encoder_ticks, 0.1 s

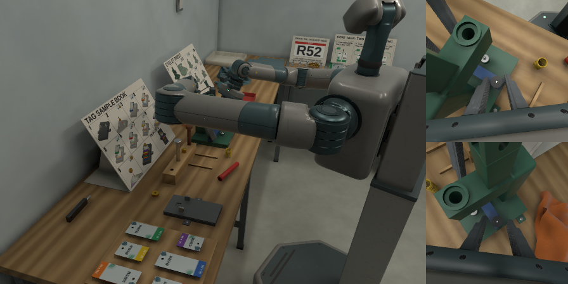R joints 67 36 -65 102 -103 80 -8, 644 -98 59, 15 38 -91, 93 -36 0, 48. L joints 91 23 -102 86 -66 67 -65, 608 12 49, -21 -35 -91, -86 52 0, 36. Torso joints 598. Base. Camera -134 1020 751, 51 -70 -51, -80 -60 3
2814,2456,1305,3214,878,2960,1954,48,3084,2314,889,3027,1297,2812,1303,36,598,0,0,2048

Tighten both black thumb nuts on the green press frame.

2821,2505,1321,3305,909,2986,1984,48,3110,2331,895,3041,1303,2836,1302,50,598,0,0,2048
